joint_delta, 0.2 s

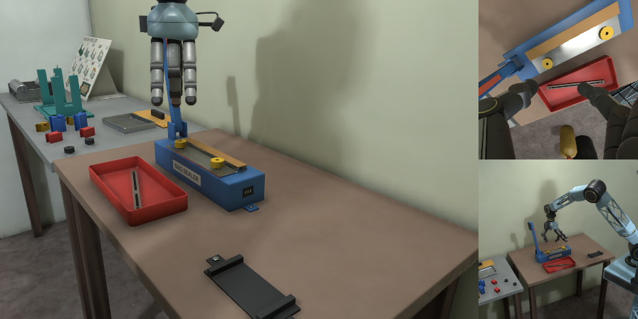R joints -37 37 -32 94 22 56 135, 736 181 202, -1 0 -100, -73 -68 0, 59, tips 0 -42 176, 30 123 158, 0 40 178, -30 122 159. Torso joints 531. Camera 171 -388 355, 76 54 -36, 58 -81 1

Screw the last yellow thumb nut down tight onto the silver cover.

done
